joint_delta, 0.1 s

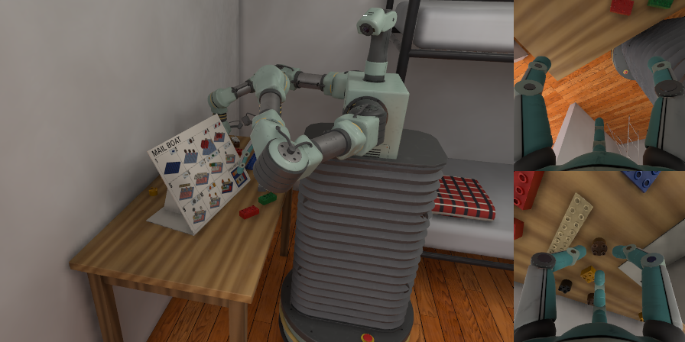R joints 91 27 -107 70 122 -88 -23, 600 -196 62, 0 0 -100, -3 100 0, 45, tips 0 -31 146, 26 16 146, -26 16 146. L joints 86 63 -55 140 -124 145 -67, 300 287 257, 0 0 -100, 0 -100 0, 142, tips 0 82 147, 71 -41 147, -71 -41 147. Torso joints 254. Base. Camera 131 1223 714, 19 -88 -44, -98 -22 2

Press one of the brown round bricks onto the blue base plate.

R469495499490465531490501t500501500i500500500m500500500 L499500500500500499500500
